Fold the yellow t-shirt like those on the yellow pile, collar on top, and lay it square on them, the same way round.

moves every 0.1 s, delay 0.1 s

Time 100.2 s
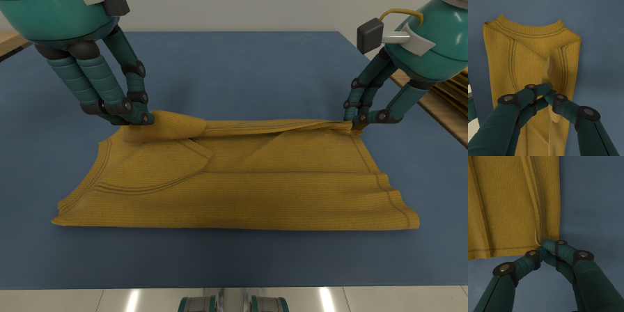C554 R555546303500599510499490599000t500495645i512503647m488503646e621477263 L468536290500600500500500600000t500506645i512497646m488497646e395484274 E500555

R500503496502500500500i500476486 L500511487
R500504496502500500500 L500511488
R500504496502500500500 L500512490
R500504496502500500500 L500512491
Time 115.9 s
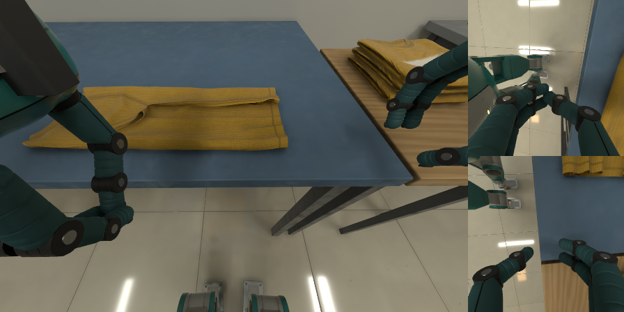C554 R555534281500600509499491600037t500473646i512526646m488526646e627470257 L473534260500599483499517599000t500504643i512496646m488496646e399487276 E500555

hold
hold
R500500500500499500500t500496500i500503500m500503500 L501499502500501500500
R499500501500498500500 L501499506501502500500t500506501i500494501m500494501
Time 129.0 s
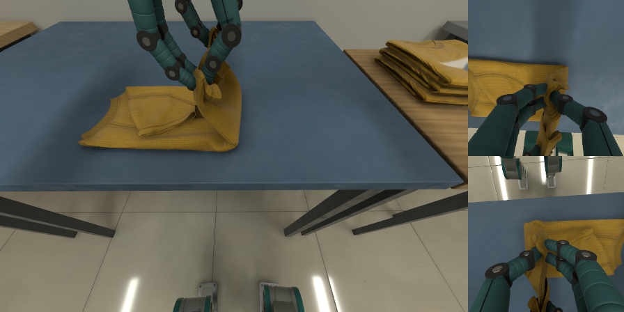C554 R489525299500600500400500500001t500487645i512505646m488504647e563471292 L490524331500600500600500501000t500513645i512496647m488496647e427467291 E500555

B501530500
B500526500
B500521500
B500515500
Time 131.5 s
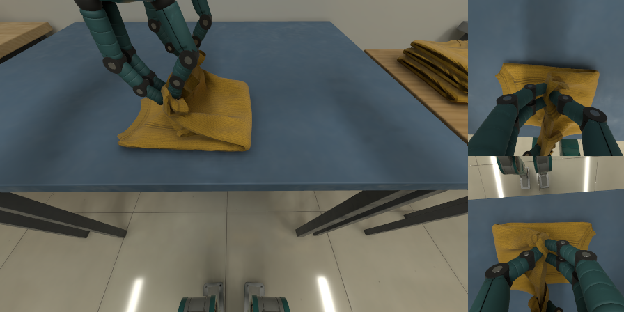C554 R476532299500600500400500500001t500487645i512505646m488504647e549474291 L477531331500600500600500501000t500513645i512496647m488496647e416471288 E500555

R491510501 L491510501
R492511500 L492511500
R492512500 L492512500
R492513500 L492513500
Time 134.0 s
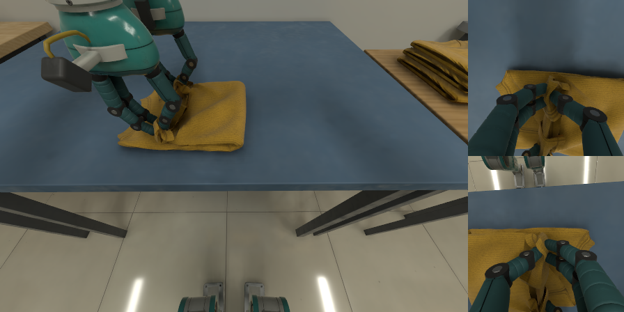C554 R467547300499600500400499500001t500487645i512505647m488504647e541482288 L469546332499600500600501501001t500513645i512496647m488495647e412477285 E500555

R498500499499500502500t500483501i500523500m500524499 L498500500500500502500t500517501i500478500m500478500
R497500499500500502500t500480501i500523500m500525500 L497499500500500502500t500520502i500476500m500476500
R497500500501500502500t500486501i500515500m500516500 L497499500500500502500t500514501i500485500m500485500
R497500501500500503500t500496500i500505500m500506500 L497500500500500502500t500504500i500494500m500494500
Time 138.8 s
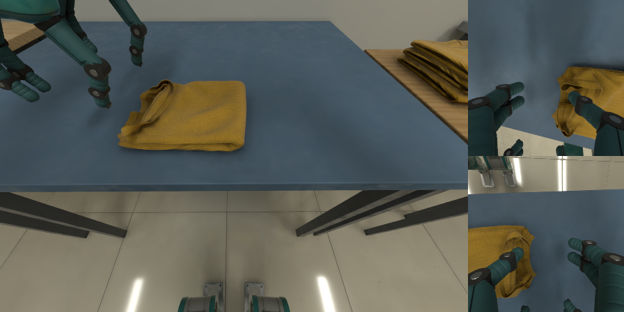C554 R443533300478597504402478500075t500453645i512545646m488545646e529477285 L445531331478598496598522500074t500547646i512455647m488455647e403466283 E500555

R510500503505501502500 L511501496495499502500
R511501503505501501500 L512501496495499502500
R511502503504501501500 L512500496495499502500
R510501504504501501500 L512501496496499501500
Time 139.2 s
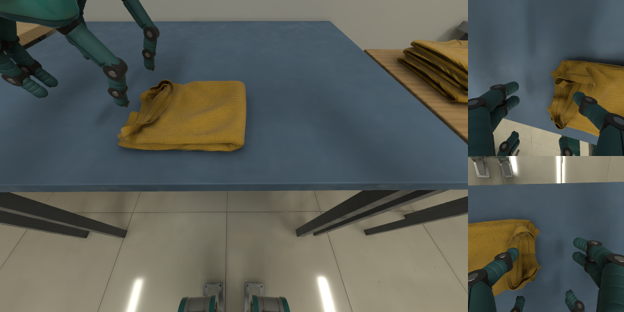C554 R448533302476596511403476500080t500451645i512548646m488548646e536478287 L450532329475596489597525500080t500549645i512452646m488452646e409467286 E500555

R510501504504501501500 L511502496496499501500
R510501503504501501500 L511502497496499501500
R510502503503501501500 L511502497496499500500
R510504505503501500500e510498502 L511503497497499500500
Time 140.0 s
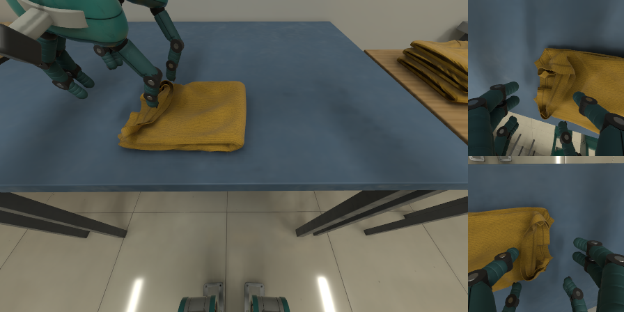C554 R456537306474594521403474500080t500451645i512548646m488548646e546480289 L460536326475594479597526500080t500549645i512452646m488452646e419471289 E500555

R504512502501500500500 L505512499499500500500
R502512501 L502513499
R500512500 L500512499
R499511500 L499511500
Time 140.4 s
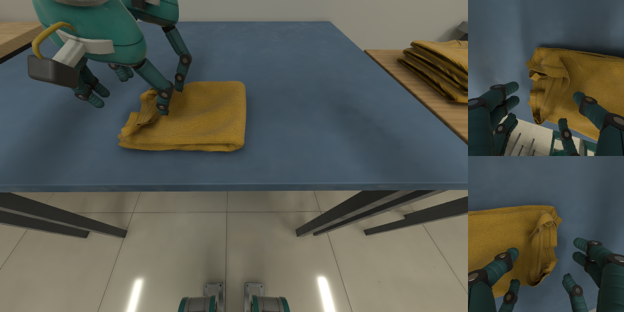C554 R457543306474594522403474500080t500451645i512548646m488548646e547483288 L461542325475594478597526500080t500549645i512452646m488452646e421474289 E500555

R499510500 L499510500
R499507500 L499507500
R499504500 L499504500
hold
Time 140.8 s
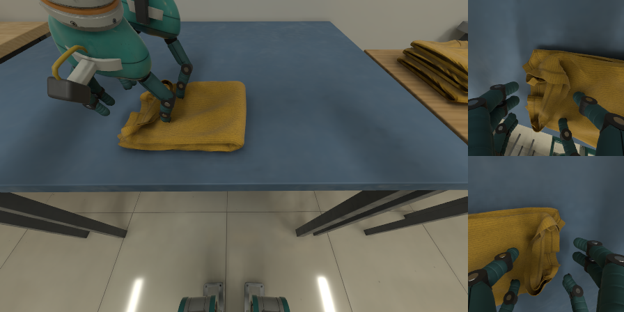C554 R457546306474594522403474500080t500451645i512548646m488548646e546484288 L460545325475594478597526500080t500549645i512452646m488452646e421475288 E500555

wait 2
R499500500 L499500500
R498500500 L498500500
R495500500 L496500500
R493500500 L493500500
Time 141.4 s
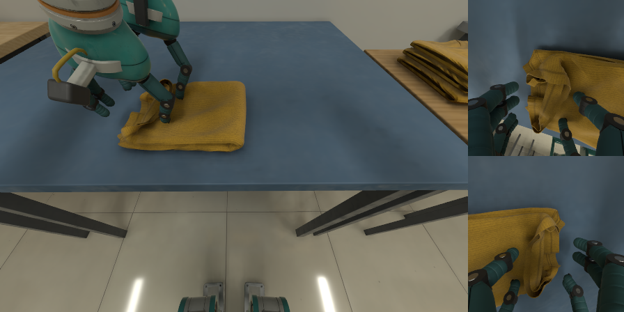C554 R456546306474594522403474500080t500451645i512548646m488548646e545485287 L460545325475594478597526500080t500549645i512452646m488452646e420475288 E500555

R492500500 L491500500
R492500500 L491500500
R491500500 L491500500
R491500500 L491500500
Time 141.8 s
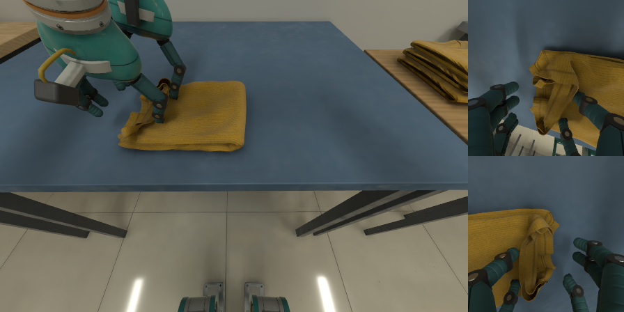C554 R453546306475594522403474500080t500451645i512548646m488548646e541484287 L456545325475594478597526500080t500549645i512452646m488452646e417475287 E500555

R491500500 L490500500
R491500500 L490500500
R491500499 L491500500
R492500500 L491499500
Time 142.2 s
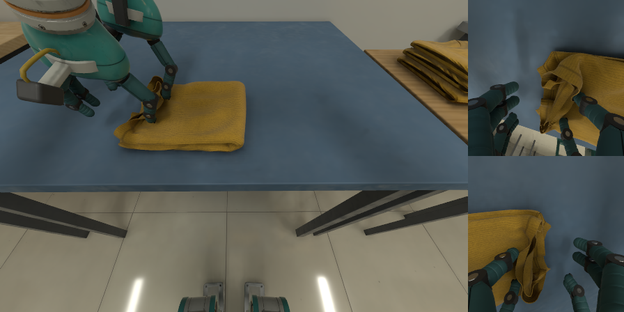C554 R449546306474594522403474500080t500451645i512548646m488548646e537484286 L452545325475594478597526500080t500549645i512452646m488452646e414474286 E500555

R491499500 L491499500
R491499499 L491500500
R491499499 L490500500
R491499499 L490499500
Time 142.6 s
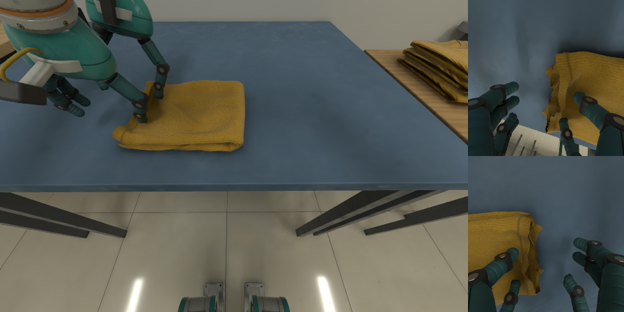C554 R445546306475594522403474500080t500451645i512548646m488548646e533484284 L448545325475594478597526500080t500549645i512452646m488452646e411474285 E500555

R492499499 L492498500
R494499500 L493499500
R495499500 L495499500
R497500500
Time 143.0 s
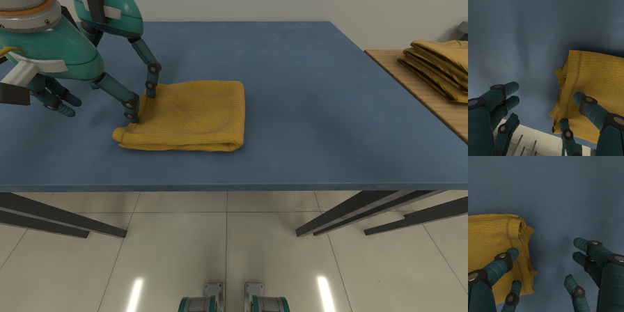C554 R442546306474594522403474500080t500451645i512548646m488548646e530483283 L444544325475594478597526500080t500549645i512452646m488452646e409473285 E500555

L499500501
hold
L500500500
R500500500
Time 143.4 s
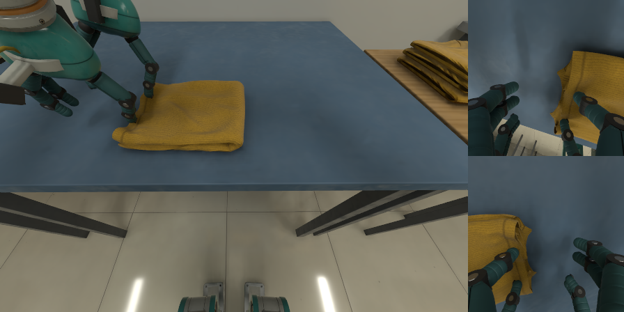C554 R441546306474594522403474500080t500451645i512548646m488548646e530484283 L444544325475594478597526500080t500549645i512452646m488452646e409473285 E500555

R500499500t500506500i500495500m500496500 Lt500494500i500504500m500505500
R500497500t500513500i500487500m500488500 L500497500t500487500i500512500m500512500
R500493499499500501500m500488500 L500493501501500501500t500488500i500512500m500512500
R501489498497499502500t500502500i500499500m500499500 L501489502503500502500t500494500i500506500m500506500
R502486498496499502500t500508499i500494499m500494499 L501486502503501503500t500493499i500506499m500506499
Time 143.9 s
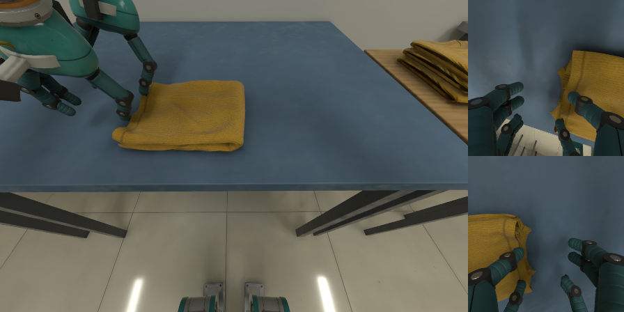C554 R441543305473594521404473500059t500462645i512537646m488538647e531483284 L444542326474594479596527500058t500538645i512463646m488463646e409472285 E500555

R503485497496499503500t500503500i500497500m500496500 L501486502503501503500t500497500i500503500m500503500
R503487496497499503500t500504500i500495500m500495500 L502487502504501503500t500491498i500507499m500507499
R507489497496499503500t500509499i500493500m500493500 L506489503504501503500t500481495i500516497m500516497
R510489496496499504500t500519496i500486498m500486498e517497506 L509489503503501504500t500501501i500500501m500500501
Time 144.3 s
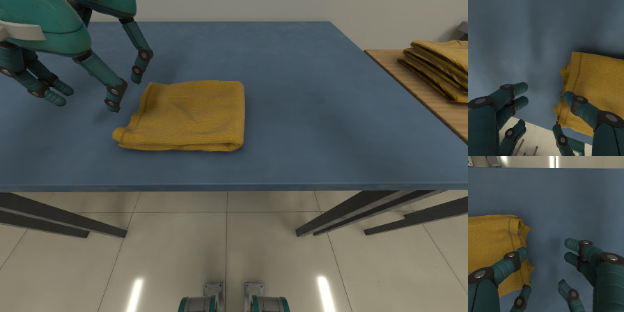C554 R442537304469594516405469500051t500466645i512534646m488534646e535482286 L445536327470594485595531501045t500530644i512468646m488469646e409468285 E500555

R514490496497499504500t500498500i500500501m500500501e521498507 L513490503503502504500
R516491496497498504500m500504501 L517491502503502504500
R518494496496498504500t500489502i500507501 L519494502503501504500i500497500m500497500e518489508
R519494496497499504500m500503500 L519494503503501504500e520488507
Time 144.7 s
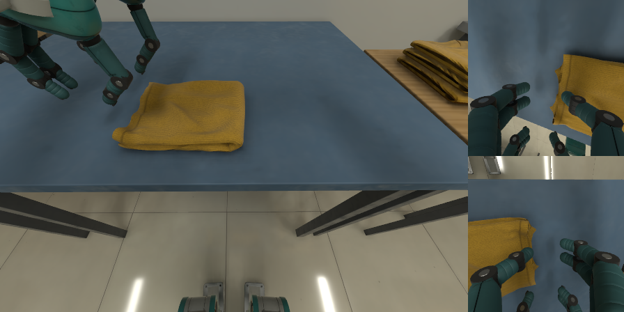C554 R449533302463592510407463499046t500468645i512531647m488531647e546482288 L451532328464593490593537500048t500533646i512468647m488468647e415465288 E500555

R516497497498499503500 L516496502502501503500
R510498498 L510498501501500502500
R505500499499500501500 L504500500
hold
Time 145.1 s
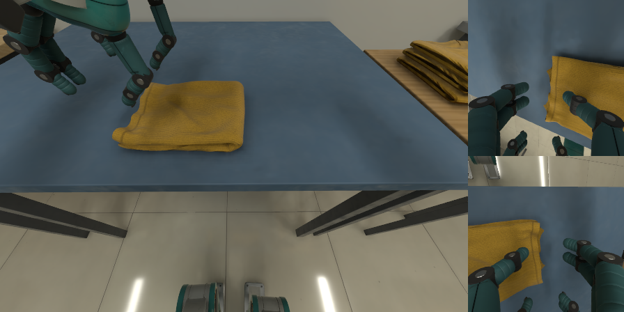C554 R454532301460591507409460499050t500466645i512533647m488533647e552484289 L456531329460591493591540500049t500534646i512467647m488467646e421464290 E500555

hold
hold
B500498500
B501493500
B501486500
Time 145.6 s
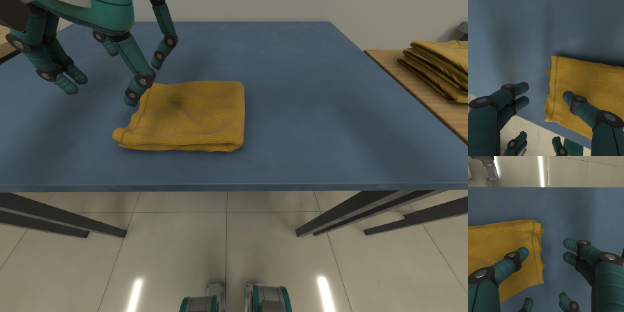C554 R455532301459591507409459500050t500466645i512533647m488533647e554484289 L457531329460591493592540501049t500534646i512467647m488467646e421464290 E500555

B501479500
B502474500
B503470500
B503468500
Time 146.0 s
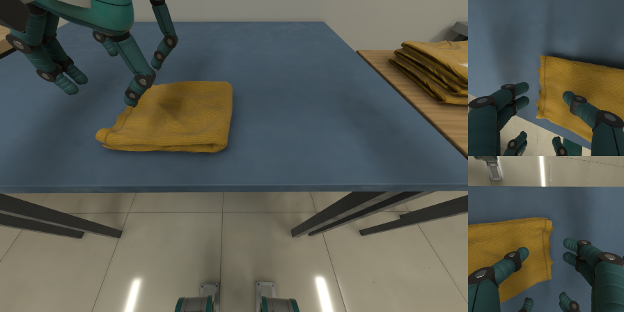C554 R455532301459591507409459500050t500466645i512533647m488533647e554484289 L457531329460591493592540501049t500534646i512467647m488467646e422464290 E500555

B502467500
B502468499
B502472499
B502477500
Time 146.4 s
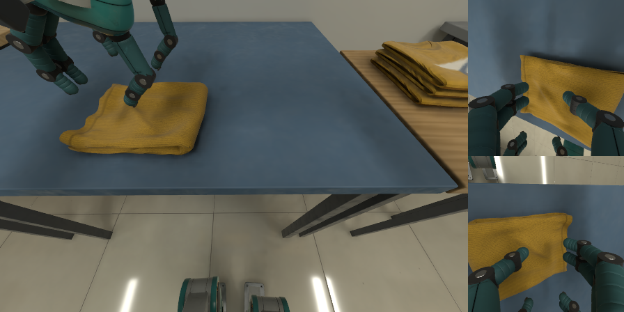C554 R455532301459591507409459500050t500466645i512533647m488533647e554484289 L457531329460591493591540501049t500534646i512467647m488467646e422464290 E500555

B502482500
B501488500
hold
hold
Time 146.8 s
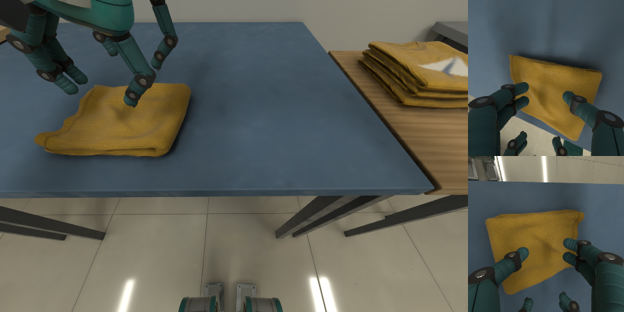C554 R455532301459591507409459500050t500466645i512533647m488533647e552484289 L457531329460591493591541500049t500534646i512467647m488467646e420464290 E500555

L498500500
hold
hold
hold
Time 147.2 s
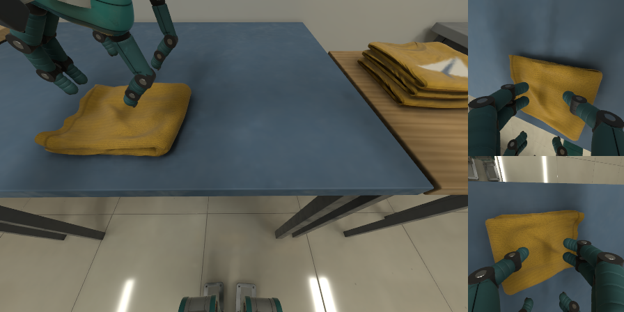C554 R455532301459591507409459500050t500466645i512533647m488533647e553484289 L457531329460591493592540501049t500534646i512467647m488467646e421464290 E500555

hold
hold
R503500499500500501500 L503500500500500501500
R507500498499500502500 L507500499501500502500e510495503
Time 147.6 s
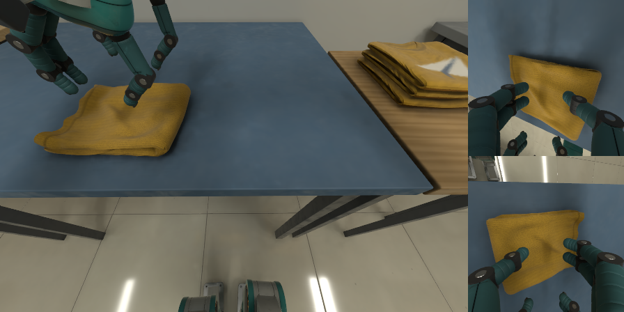C554 R455532301459591507409459500050t500466645i512533647m488533647e553484289 L457531329460591493591540501049t500534646i512467647m488467646e421464290 E500555

R513501497498499504500 L513501499502501504500e518491504
R518501496498499506500 L519501499502502506500e525494505
R520502495498499507500 L521502498502501507500e529496505
R520503495498499507500 L521503498502501507500e530495504
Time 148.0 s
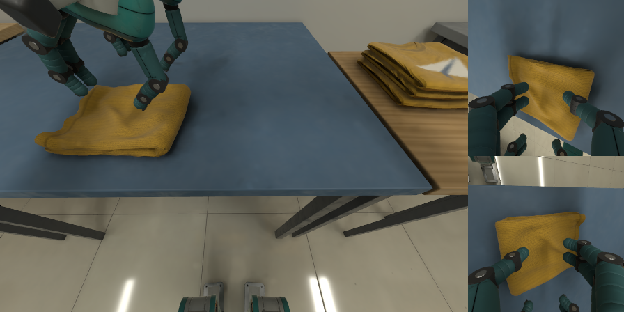C554 R461533299453588504412453500050t500466645i512533647m488533647e564488287 L463531328453588495588547500049t500534646i512467647m488467646e431461292 E500555

R518503496498499506500 L519503499502501506500e528497503
R516505496498499505500 L516505499502501505500
R513506497499499504500 L512506499502501505500
R510505498499499504500 L510505499501501504500
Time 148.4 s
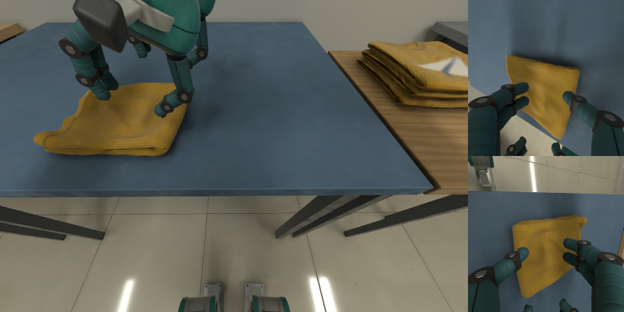C554 R468534297445584501416445500050t500466645i512533647m488533647e575492285 L470533328445584499584555501049t500534646i512467647m488467646e442461293 E500555

R506506499 L506506499
R503507500 L503508500
R501510500 L501511500
R500513500 L500513500
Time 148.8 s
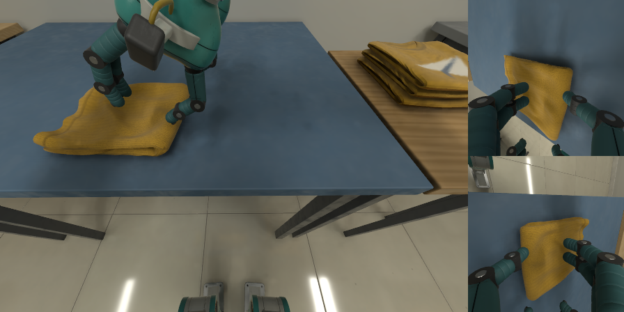C554 R471537296443582500418443500050t500466645i512533647m488533647e577495283 L473536328443582499582557501049t500534646i512467646m488467646e445464292 E500555

R500515500 L500515500
R500515500 L500515500
R500512500 L500511500
R500507500 L500506500
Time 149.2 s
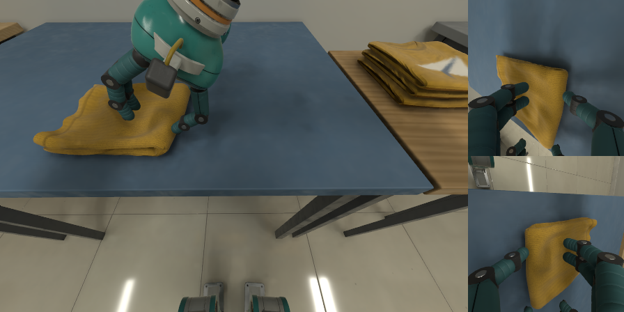C554 R471543296443582500418443500050t500466645i512533647m488533647e577498281 L473542328443582499582557500049t500534646i512467646m488467646e446467292 E500555

R500503500 L500503500
hold
hold
hold
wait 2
